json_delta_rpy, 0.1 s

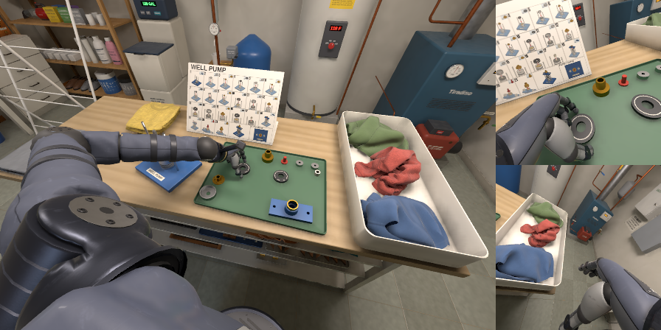R 516 -325 274, 0 0 -100, 100 0 0, 96, tips 15 -12 123, 21 106 124, 4 106 125, -13 107 122, -28 104 102. L 518 365 20, 17 -34 -93, -90 -44 0, 45, tips 15 -6 124, 15 -88 125, 6 -44 74, -10 -40 66, -21 -39 59. Base. Head 36 47. Camera 114 47 584, 55 40 -73, 59 -81 0

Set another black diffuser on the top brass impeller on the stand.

{}
